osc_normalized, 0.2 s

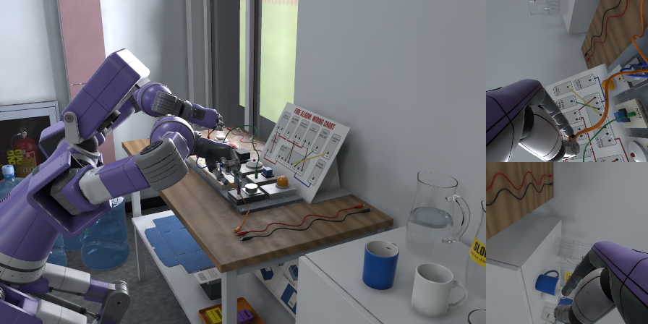R 494 -257 1044, 15 -85 -50, 99 17 0, 6, tips 15 32 124, 16 62 126, 6 43 74, -10 40 66. L 567 157 1062, 62 61 -50, -70 71 0, 1, tips 16 -35 125, 16 -58 126, 7 -44 66, -10 -42 59. Base. Camera 164 -1392 1552, 29 89 -36, 95 -30 1

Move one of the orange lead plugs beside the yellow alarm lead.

[0.000, 0.000, 0.000, 0.000, 0.000, 0.000, 0.88, 0.000, 0.000, 0.000, 0.000, 0.000, 0.000, 0.000, 0.000, 0.000, 0.000, 0.000, 0.000, 0.000, 0.000, 0.000, 0.000, 0.000, 0.000, 0.99, 0.000, 0.000, 0.000, 0.000, 0.000, 0.000, 0.000, 0.000, 0.000, 0.000, 0.000, 0.000, -0.123, 0.011, 0.138]
